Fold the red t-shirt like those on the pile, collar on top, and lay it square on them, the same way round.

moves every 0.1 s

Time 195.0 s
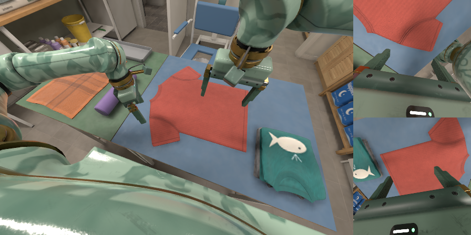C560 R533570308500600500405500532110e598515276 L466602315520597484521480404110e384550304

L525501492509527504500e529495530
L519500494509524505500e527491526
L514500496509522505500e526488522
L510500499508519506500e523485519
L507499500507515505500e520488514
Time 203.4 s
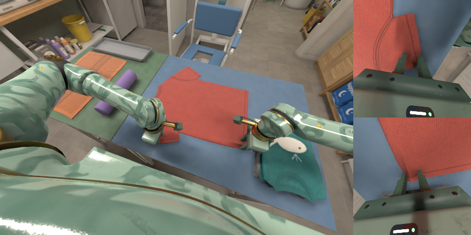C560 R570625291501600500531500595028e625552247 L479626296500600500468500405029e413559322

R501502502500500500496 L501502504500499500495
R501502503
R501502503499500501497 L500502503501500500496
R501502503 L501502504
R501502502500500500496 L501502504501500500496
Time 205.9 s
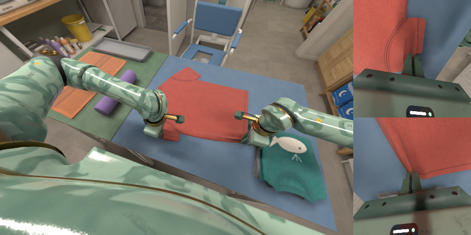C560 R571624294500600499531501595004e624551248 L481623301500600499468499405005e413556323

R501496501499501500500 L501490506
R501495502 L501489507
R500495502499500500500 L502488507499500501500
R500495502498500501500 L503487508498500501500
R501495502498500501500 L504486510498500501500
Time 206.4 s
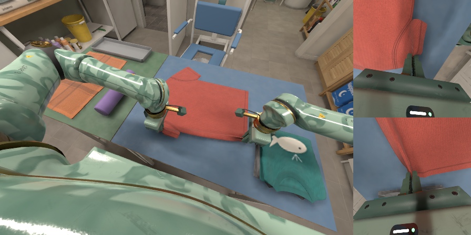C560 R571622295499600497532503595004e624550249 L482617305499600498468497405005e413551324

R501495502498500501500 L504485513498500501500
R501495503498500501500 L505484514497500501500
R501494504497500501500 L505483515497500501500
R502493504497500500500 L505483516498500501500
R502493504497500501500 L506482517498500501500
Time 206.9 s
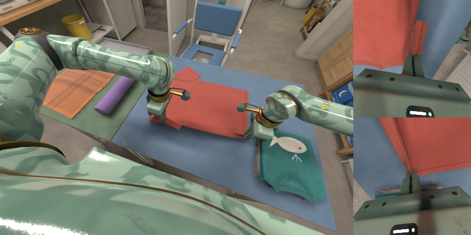C560 R572619297498600492532508594004e623548251 L484608313497600493469492405005e415544325

R502493505497500501500 L506480517497500501500
R502492506496500501500 L506479517497500501500
R503491508495500501500 L506478518497500501500
R503491508495500502500 L506478518497500501500
R502492507495500502500 L506483518496500501500
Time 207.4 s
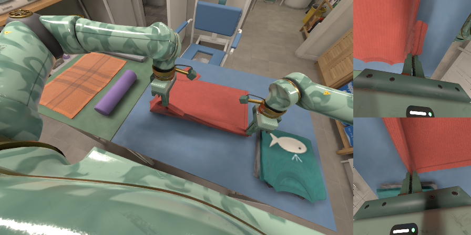C560 R573615301495599484531517594004e621546254 L488596323495599487469486406005e419537327

R503492508495500501500 L506488518496500501500
R503494509495500501500 L506495518496500501500
R503495508495500502500 L505500517497500501500
R503496508495500502500 L505504516497500502500
R502497507495500501500 L505505516496500502500
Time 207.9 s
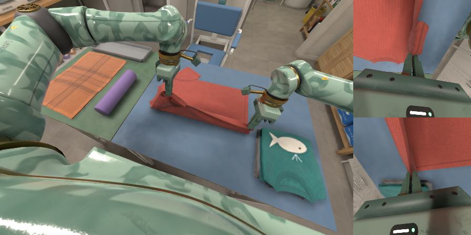C560 R575612305492596475530527591004e618544260 L491594333493598480469478407005e425535329

R502500506495500501500 L505508516496500501500
R502502505496500502500 L505511515497500501500
R501503504496500502500 L505516514497500501500
R501505503496500501500 L505519514497500501500
R501506503496500501500 L504520514497500501500
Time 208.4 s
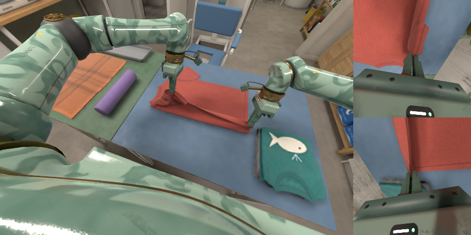C560 R576613308489594466530535589004e614544264 L494602342490596472470471409005e433541330

R501507502496500501500 L504520513497500501500
R501507501496500501500 L504520513497500501500
R500507500496500501500 L505519513497499501500
R500507500496500501500 L505518513497499501500
R500507499496500501500 L504518512498500501500
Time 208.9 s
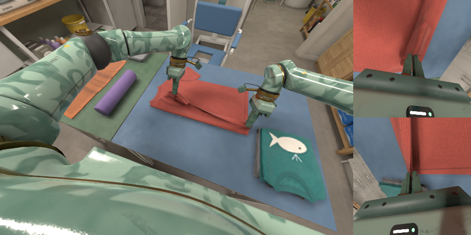C560 R576617309487590459529543586004e611546268 L497613349488593466471464411005e443548329

R500507499497500501500 L503516510498500501500
R500507499497500501500 L502513508498500501500
R500505499497500501500 L502510507498500501500
R500504499 L502509505
R499504499499500501500 L502508504
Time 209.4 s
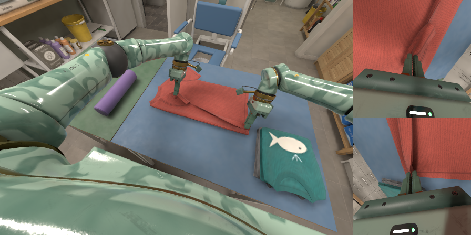C560 R576620309485588454528548583004e608549270 L498620354487591462472459413005e453553328

R499503499 L501506504499500500500
R500503499499500500500 L501505503
R500502498499500500500 L501504501
R499501498 L501502500500500501500
hold
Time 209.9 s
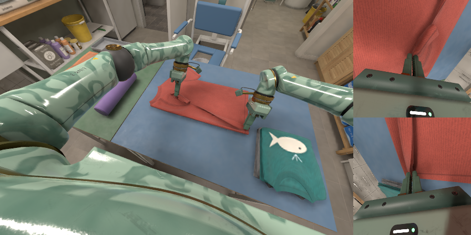C560 R576622308485587453528550582004e608550270 L499623355486591460472458414005e457555326

R500500500
hold
hold
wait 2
L499499500
hold
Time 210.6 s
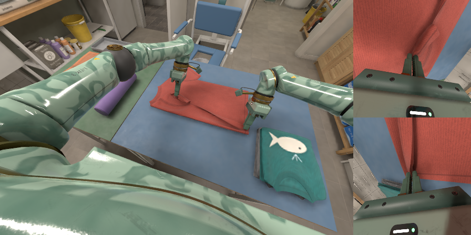C560 R576622308485587453527550582004e607550270 L498623355486591460472458414005e458555326

hold
hold
R500499501502500499508 L501499501501500499508
R501498502504500499516 L501498502503500498516
R501497503505500499500 L501497503505500498500
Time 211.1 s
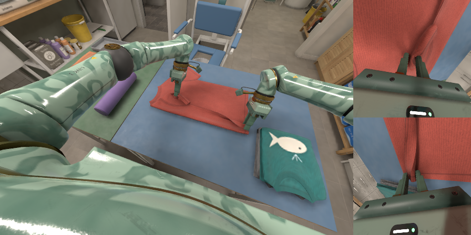C560 R576622309486589456528546584020e608549270 L499622356487592463471461412021e456554327

R501497503505500498508 L501498503505500498508
R501498503505500498500 L501498503504501498500
R501498503505500499508 L501498503504500498508
R501498503506500499500 L502498503504500499500
R501498503506500498508 L501498503504500499508
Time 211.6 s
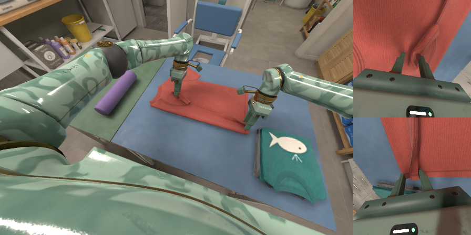C560 R577621311488593465529537588044e611548267 L500621358490595471470469410045e452553328

R501498503505500498500 L501498503504500498500
R501497503504500499500 L501498503504500498500
R501498502503500499500
hold
hold
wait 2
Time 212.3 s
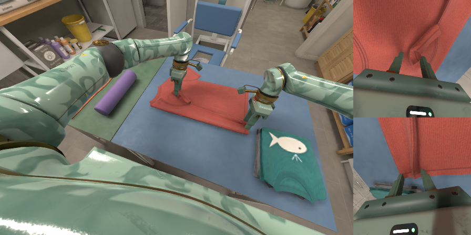C560 R577620312490595470530531590044e613548266 L500621359492596475469473409045e449553328

hold
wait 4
R499501501505500499500 L500502497504500499500
R499503503509500497500 L500504493508500497500
R498503503511500497500 L500504492509500497500
R499502504511500497500 L501503493509500497500
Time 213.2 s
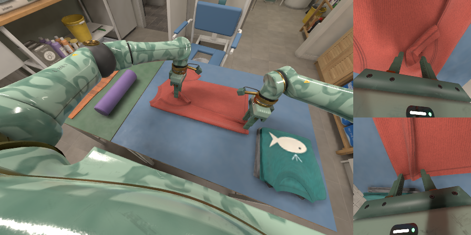C560 R577621314494598483531518593044e615548263 L500623357495599485468485406045e443553329

R500503505511500496500 L502503496509500497500
R501502505510500496500 L502502498509500497500
R500501504508500498500 L502501499506500498500
R501501503505500499500 L503501500504499499500
R502502504503500499500 L504501503
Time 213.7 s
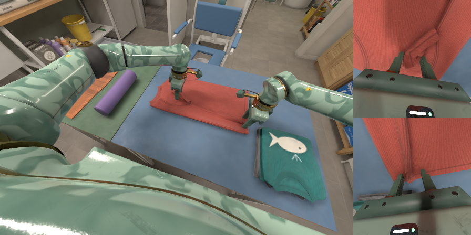C560 R577623316499600497532503595044e617549260 L502624356499600498469497405045e437554328

R501501505 L504500505501500499500
R501501505501500499500 L504500507
R502500505 L504500507501500500500
R503501506501500500500 L505500508502500500500
R502500506 L505500509
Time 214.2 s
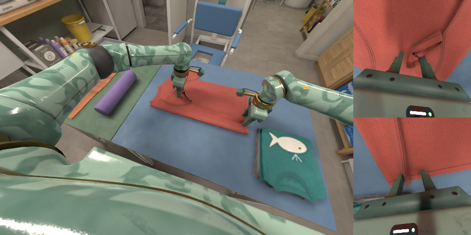C560 R579623320499600499532501595044e616550261 L504624360499600500469500405045e441554328

R501500506501500500500 L505500508501500499500
R502500506 L505499507501500499500
R502500506 L506499508502500499500
R502500506 L506500509
R502500507 L506500509501500500500
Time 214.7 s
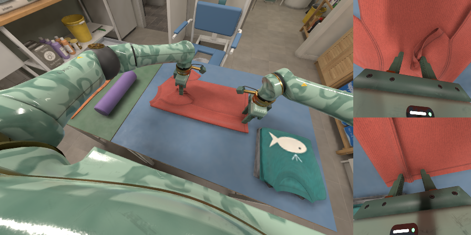C560 R580624323499600500532501595044e615550262 L507624365501600501469502405045e445555328

R503500507 L506500509502500500500
R503499507 L506499509
R502499507 L506499509
R502500507 L506499509501500499500
R503500507 L505500509502500499500
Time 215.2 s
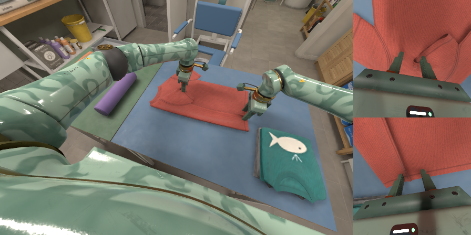C560 R581624327499600499532501595044e613550265 L511624370501600504469504405045e451555327

R502499507 L505500508
R502498507 L504498507502500500500
R503495507 L504494506502500499500
R502490507 L503491505502500499500
R502486507 L502487504502500499500
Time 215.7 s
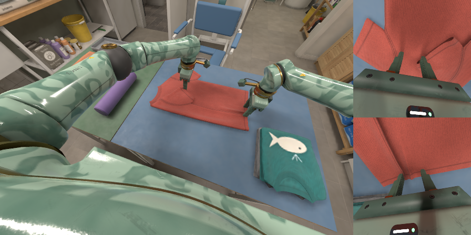C560 R582621331499600500532501595044e611549267 L513622374502600507469507405045e455554327

R502485506 L502485504502500499500
R501491503 L501490503502500500500
hold
R500499500
hold
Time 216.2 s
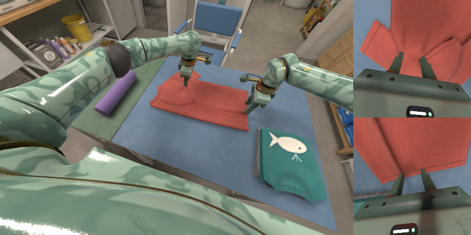C560 R583618333499600500532501595044e611547268 L513619375503600509469509405045e454552327

R500499499
R498500494
R496500490501500499500
R494500486
R493500484
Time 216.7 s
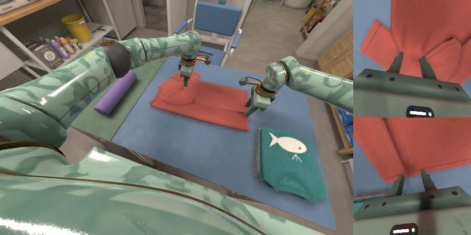C560 R581618328500600501532499595044e613546266 L513619375503600509469509405045e454552327

R493501483
R493503482
R494506483
R495508485
R496509488
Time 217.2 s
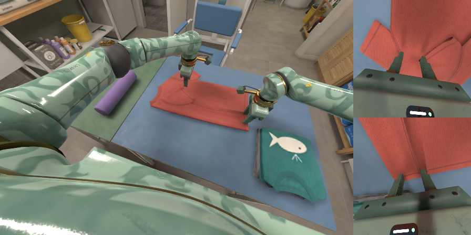C560 R578620321500600501532499595044e616548261 L513619375503600509469509405045e454552328

R496508490
R498505494
hold
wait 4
R500500500
hold
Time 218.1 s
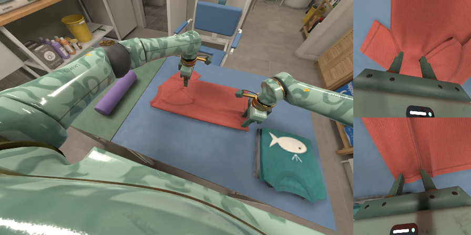C560 R577623318500600500532499595044e617549260 L513619375503600509469509405045e454552327

R499501500
hold
R500500499
R500500499
R500500498
R499500497
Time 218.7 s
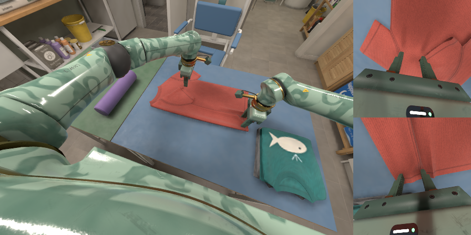C560 R577623318500600501532499595044e617549260 L513619375503600509469509405045e454552327

R499500497
R499500497
R499500496
R498501496
R498501496
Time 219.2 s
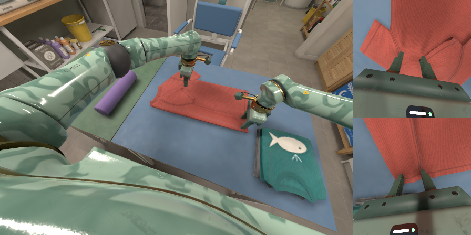C560 R576624316500600501532499595044e617550259 L513619375503600509469509405045e454552328

R498500496
R499500496
R499501496
R499501496
R499500496
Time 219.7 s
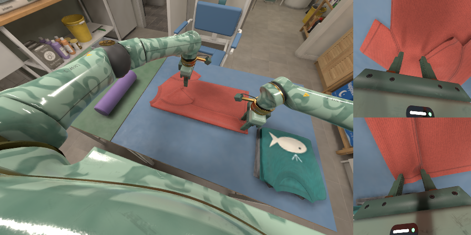C560 R576624314500600501532499595044e618550258 L513619375503600509469509405045e454552327

R499500497
hold
R500500499
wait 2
R500495499 L496499501
R500490500 L491498503499499500500
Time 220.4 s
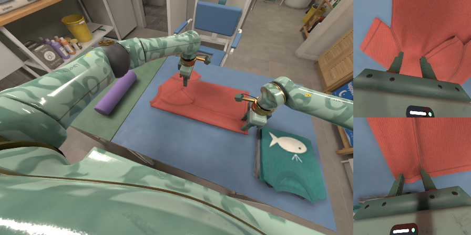C560 R576623314500600500532499595044e618549258 L512619376503600509469509405045e454552328

R499486501 L487497504498498500500
R499485502 L486497505498498500497
R499487503 L484497506
R499491504499499500497 L482497506499498501500
R497494509499498500500 L481497506498497501500
